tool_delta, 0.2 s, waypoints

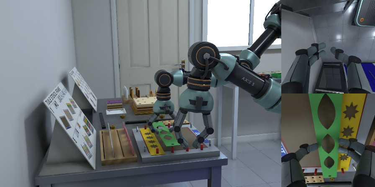R 86 395 1102, -1 100 0, -99 -1 -15, 46, tips 0 -32 130, 12 31 131, -12 31 131. L 125 277 689, -13 99 0, 99 13 -2, 12, tips 0 15 145, 12 -14 146, -12 -14 147. Base. Camera 450, -1 20 98, 100 3 0

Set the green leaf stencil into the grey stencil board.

R497499503501499501485t500507497i500496499m500494498 L500500500500500500501t500500500i500500500m500500500 B500500500
